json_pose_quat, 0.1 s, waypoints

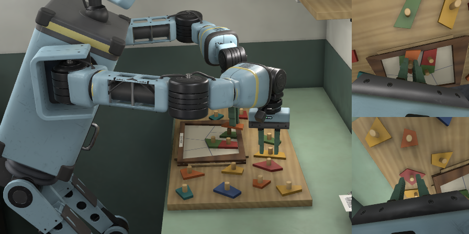R 587 -202 87, -1 0 -100, -97 22 1, 30. L 514 21 89, 0 0 -100, -49 -87 0, 13. Base. Camera 324 -1715 799, 0 93 -37, 100 -2 -6
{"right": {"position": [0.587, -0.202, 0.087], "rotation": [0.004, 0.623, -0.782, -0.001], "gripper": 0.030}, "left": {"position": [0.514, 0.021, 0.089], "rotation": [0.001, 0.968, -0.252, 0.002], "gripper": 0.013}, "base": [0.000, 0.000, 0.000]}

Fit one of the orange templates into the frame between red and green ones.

{"right": {"rotation": [0.003, 0.625, -0.781, -0.001]}, "left": {"position": [0.490, 0.005, 0.071], "rotation": [0.004, 0.988, -0.155, 0.000], "gripper": 0.006}, "base": [-0.001, -0.001, 0.000]}
